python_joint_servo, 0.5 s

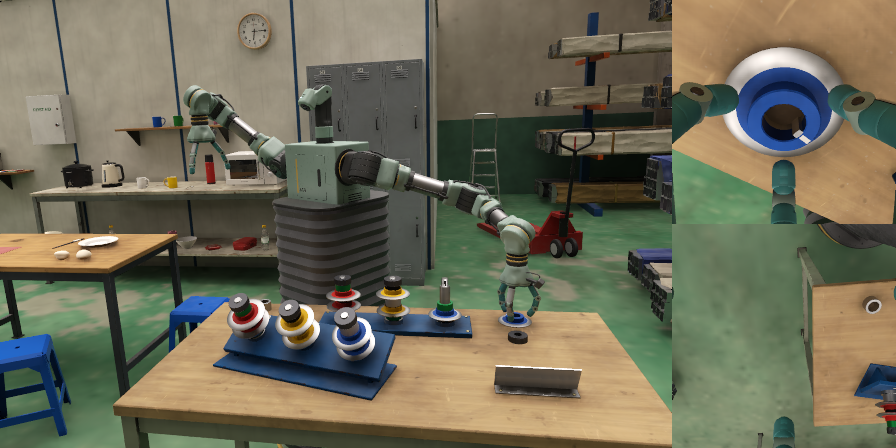R joints -29 134 56 111 -85 111 107, 373 -256 463, 0 0 -100, 0 100 0, 142, tips 0 -82 147, 71 41 147, -71 41 147. L joints 114 138 -115 79 -135 95 -72, -47 719 33, 0 0 -100, 98 18 0, 66, tips 0 40 147, 36 -21 146, -36 -21 147. Torso joints 440. Base. Camera 1341 1415 647, -68 -70 -21, -71 70 -5
right.servo_j([-0.501, 2.332, 0.974, 1.940, -1.484, 1.937, 1.861])
right.gripper.move(0.142)
right.move_thumb(0.000, -0.082, 0.147)
right.move_index(0.071, 0.041, 0.147)
right.move_middle(-0.071, 0.041, 0.147)
left.servo_j([1.994, 2.406, -2.001, 1.371, -2.348, 1.653, -1.259])
left.gripper.move(0.066)
left.move_thumb(0.000, 0.040, 0.147)
left.move_index(0.036, -0.021, 0.146)
left.move_middle(-0.036, -0.021, 0.147)
torso.move(0.440)
base.move(0.000, 0.000, 0.000)

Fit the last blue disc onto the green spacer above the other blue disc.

right.servo_j([-0.501, 2.332, 0.975, 1.941, -1.483, 1.937, 1.862])
left.servo_j([2.016, 2.406, -2.028, 1.349, -2.349, 1.629, -1.260])
left.gripper.move(0.031)
left.move_thumb(0.000, 0.015, 0.141)
left.move_index(0.010, -0.006, 0.139)
left.move_middle(-0.010, -0.006, 0.139)
